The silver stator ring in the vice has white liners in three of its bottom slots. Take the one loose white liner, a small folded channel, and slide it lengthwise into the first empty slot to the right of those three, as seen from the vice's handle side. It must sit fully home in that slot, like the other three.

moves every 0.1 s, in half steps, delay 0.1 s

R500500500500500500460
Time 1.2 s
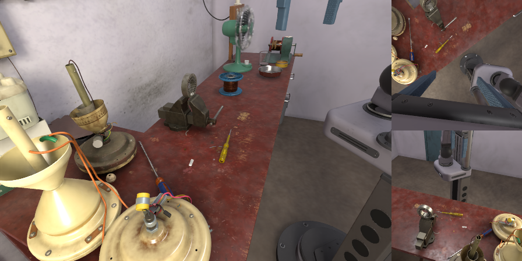C533 R562523383500600500593500536128e628489392

R490512497502496502460
R474530492504490506460
R455552487507482510460
R439570484509476515468
R433580484511472517500
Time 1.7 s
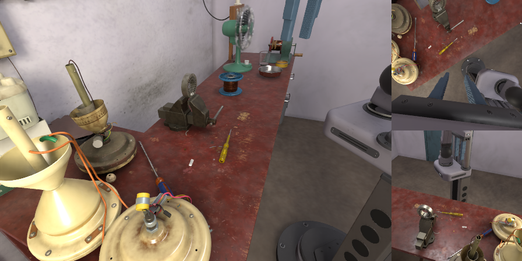C533 R555532381495600503590503544036e629489391

R435582486513472519500
R441580488515470519500
R442576491515470519500
R446572493515470519500
R450568495515470519500
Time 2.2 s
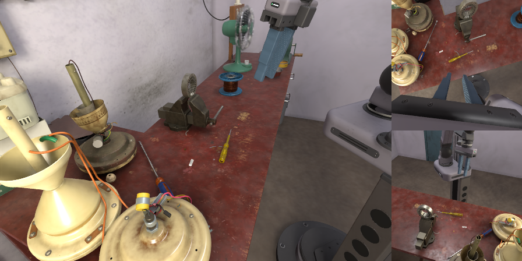C533 R539553378477597512573509567035e629489390

R452564495515470519500
R454562495515470519500
R456560495513470519500
R458556495513470517500
R458554497513468517500
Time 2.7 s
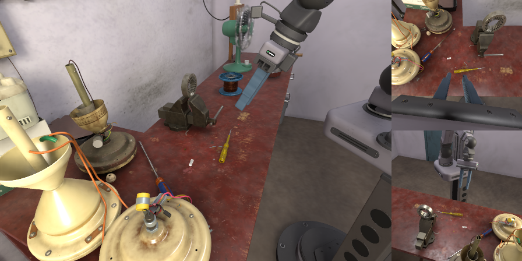C533 R526572377456588516548508588035e627490388

R458554497513468517500
R458552501511468517500
R458552503509468517500
R456552503507468516500
R454550503505466516500
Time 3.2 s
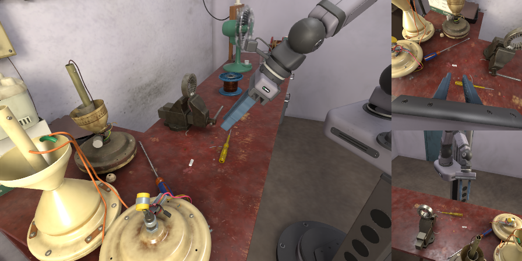C533 R514587377440579508518503598035e621492388

R454548499503466514500
R456544495503466512500
R457540489501464512500
R459536488499464510500
R459532490497464510500
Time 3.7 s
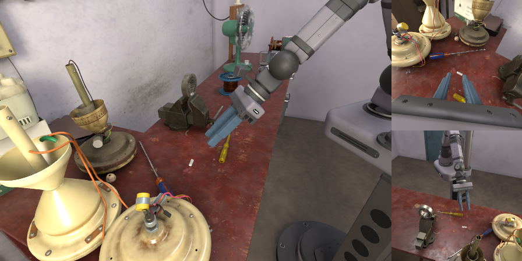C533 R504598376432573490488502599035e611496389

R458532492497464510500
R462534496498464508500
R464534502498464508500
R469532508498466508500
R475530513500472508500
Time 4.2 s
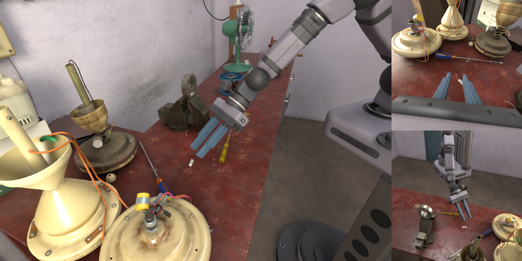C533 R494608375434567466456502590035e597505396

R483524513500478506500
R489518511500484504500
R494510508500490502500
R496504504
hold
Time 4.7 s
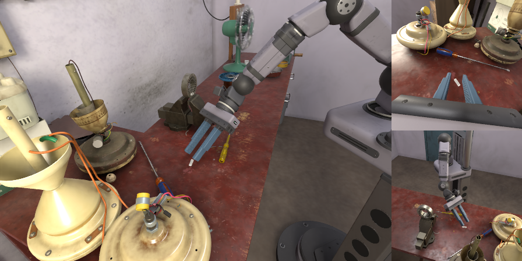C533 R490613377438564455441500581035e589514402

hold
R500502500
R502514504
R504528508500500502500
R504530508
R502522504
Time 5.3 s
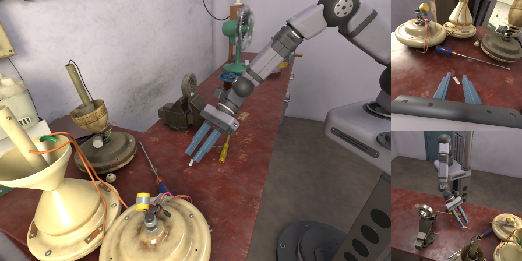C533 R490616378438564455442500581035e588515403

R500514500
R500510500
hold
hold
hold
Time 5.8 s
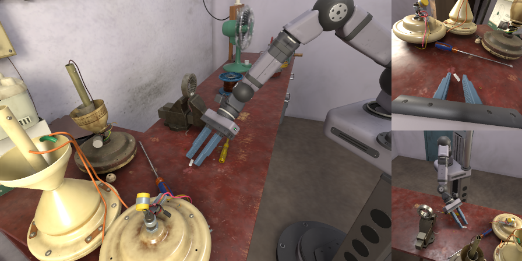C533 R491619379437564455442500581035e587517403

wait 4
R498500498
R498498496502500500493
hold
R502498496500500500492
R504500496
R502500494500500500493
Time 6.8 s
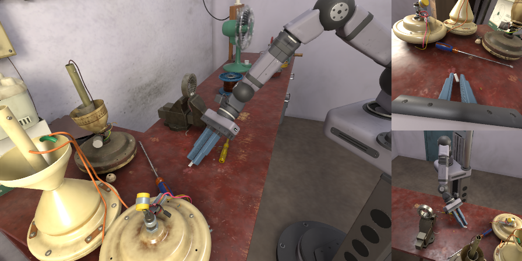C533 R491619378437564455442500581020e587517403

R502502494
R504502496
hold
hold
hold
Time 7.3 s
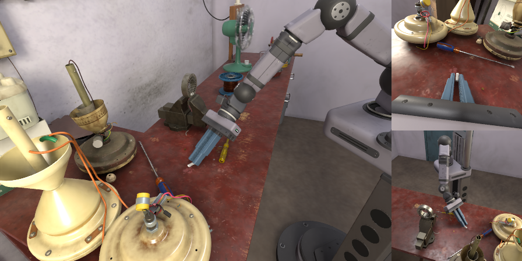C533 R491619377437564455442499581013e587517402

R498500500500500500497
hold
R500500500500500500497
hold
hold
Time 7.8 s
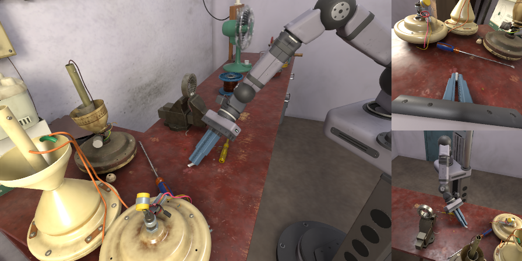C533 R491619377437564455442499581008e587517402

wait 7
R512478497498502498500
R526456498494506498500
R538438508486514495500
R539436522479522491500
R532444532475524490500
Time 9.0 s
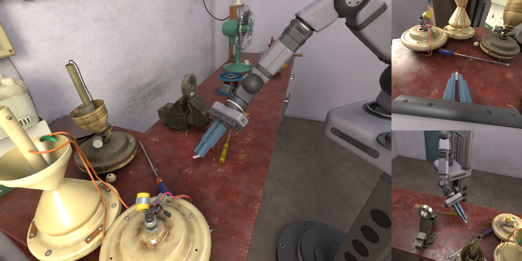C533 R497609378436562456448507585008e593510402

R526456536475524490500
R520464537475524490500
R518468539475524490500
R516470541473526490500
R513472543472526492500
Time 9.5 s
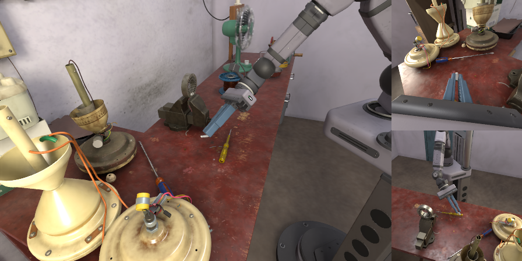C533 R503598388431558457471532590008e603502405

R513474543472524492500
R513476543472524492500
R511476543472524492500
R511478543472524492500
R511478545470522494500
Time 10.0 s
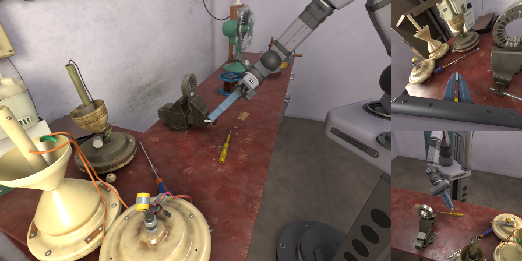C533 R507591400425552460495556582008e609499409

R511478545470522494500
R511478545470524494500
R509478545472524494500
R507478547472522496500
R507480549470522496500
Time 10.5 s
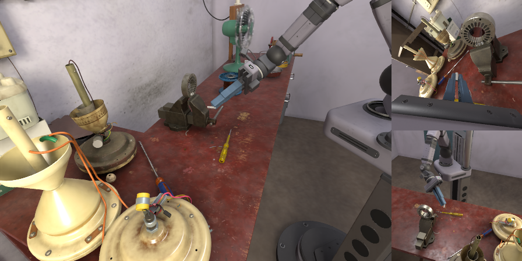C533 R510584413418544464515578561008e614497413

R505480548468522496500
R499482550470522496500
R493484556470522498500
R484488561470520498500
R470498558474516498500
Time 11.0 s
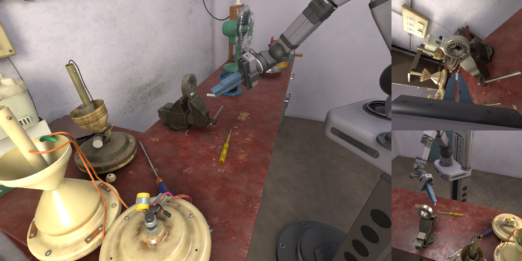C533 R510580426413537469526590534008e615498416

R461508552480514499500
R460514538488508499500
R469512524496504500500
R481508511
hold
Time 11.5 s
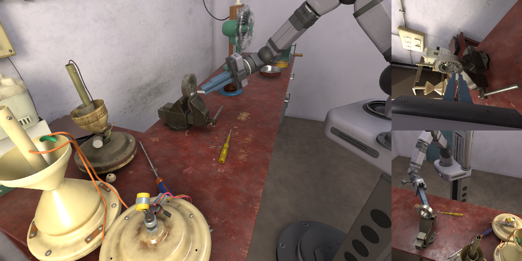C533 R501582437411534471530593520008e608504424

hold
hold
hold
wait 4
R498500504
R494502506
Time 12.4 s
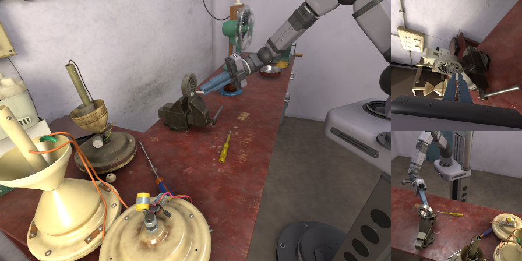C533 R501582437411534472530593520008e608504423

R492504508
R494504508502498500500
R494502508
R494500508
hold
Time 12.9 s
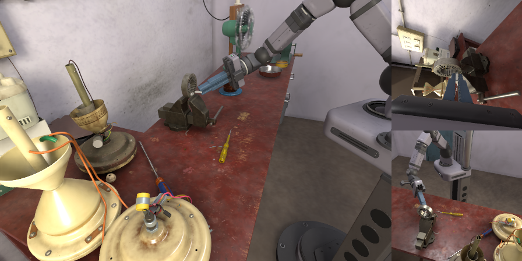C533 R499583439411535471529593521008e607506425

hold
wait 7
R498502502500500502500
R496502502
R494502502
R494500500
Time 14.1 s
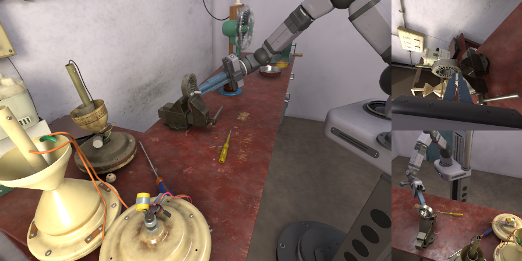C533 R498583439410534471529593521008e606507425

R496500500
hold
R498500502
R496500502
R496500502
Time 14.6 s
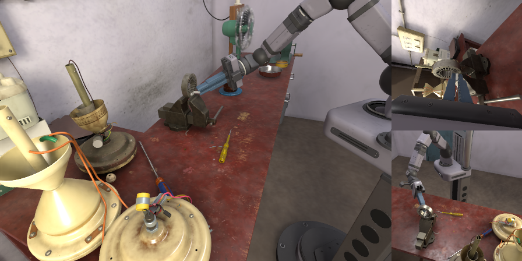C533 R497583440410534471528593521008e606507426

R496500502
hold
R498500502
hold
hold
R498500500500500500505
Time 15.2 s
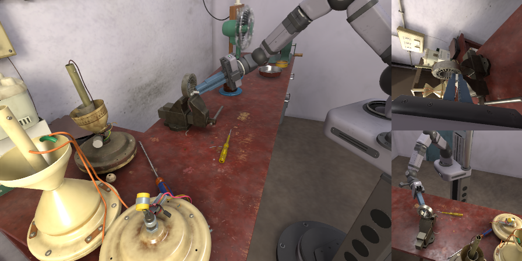C533 R496583440411534471528593521008e605508426

R500498500
hold
R504500500
R508498500502504502500
R512494503502510504500
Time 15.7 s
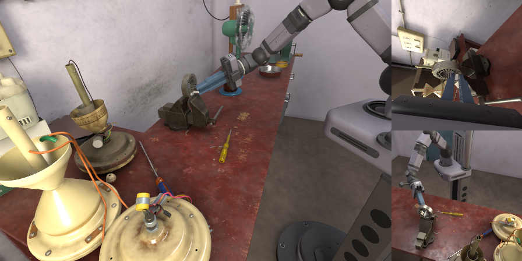C533 R497583440410534471528593521013e606508426

R512492501506518504500
R512496499508526506500
R510496495510530509500
R508498494510532507500
R506498494510532507500
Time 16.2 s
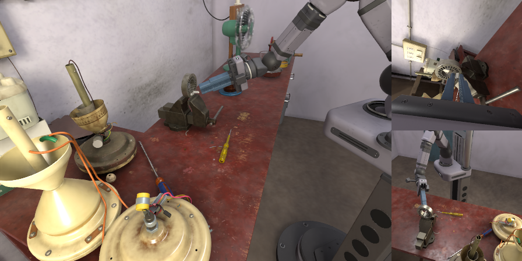C533 R500581440405530493527594521013e609502419

R504500494510532509504
R500500496508532508500
R498500496508532508500
R496500496510534509500
R496502496510534507500
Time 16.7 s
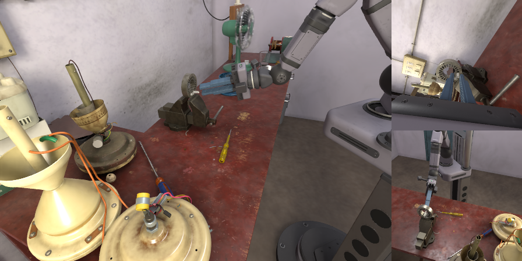C533 R501582438405522523527594521017e607500409

R494502496510532507500
R494502498508530506500
R498504500506520504500
hold
hold
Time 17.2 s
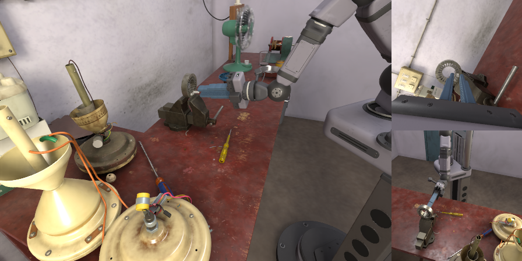C533 R500582437413515547528593522017e599504400

hold
hold
hold
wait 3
R498500502500500500483
R498500504500498496500
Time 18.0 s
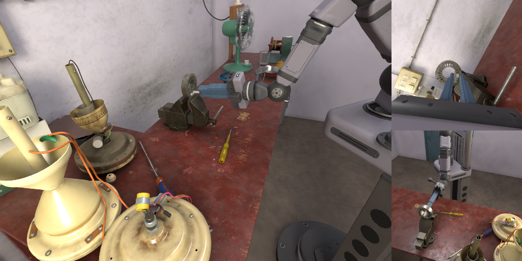C533 R500582437413515546528594522017e599504400

R498500504
R498500504
R496500504
R494500504
R494500504
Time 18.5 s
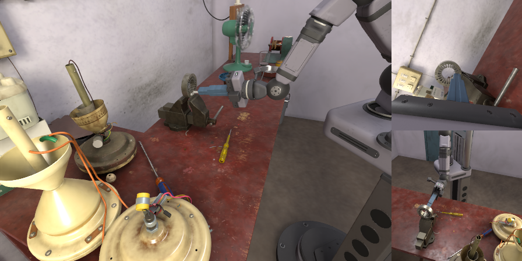C533 R499582438413517546529593522000e599504401

R496504504
R496506504
R494506506
R492504506
R492504506
